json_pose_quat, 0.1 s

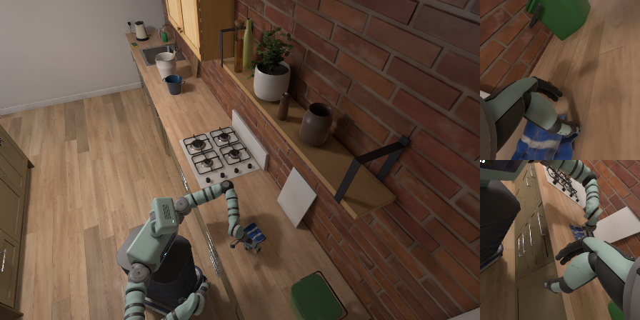R 431 -168 147, -1 0 -100, 0 100 0, 40, tips 12 13 104, 18 66 105, 3 66 106. L 583 193 17, 12 1 -99, -99 -6 -12, 58, tips 14 -5 105, 18 -76 105, 3 -76 105. Camera 697 -514 1590, -21 65 -73, 94 34 3
{"right": {"position": [0.431, -0.168, 0.147], "rotation": [0.004, -0.001, -1.000, -0.001], "gripper": 0.040, "thumb": [0.012, 0.013, 0.104], "index": [0.018, 0.066, 0.105], "middle": [0.003, 0.066, 0.106]}, "left": {"position": [0.583, 0.193, 0.017], "rotation": [0.045, -0.728, 0.683, -0.042], "gripper": 0.058, "thumb": [0.014, -0.005, 0.105], "index": [0.018, -0.076, 0.105], "middle": [0.003, -0.076, 0.105]}}

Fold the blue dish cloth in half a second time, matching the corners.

{"right": {"position": [0.432, -0.168, 0.146], "thumb": [0.013, 0.013, 0.104]}, "left": {"position": [0.584, 0.194, 0.025], "rotation": [0.048, -0.727, 0.683, -0.044], "gripper": 0.056, "thumb": [0.012, -0.006, 0.105]}}
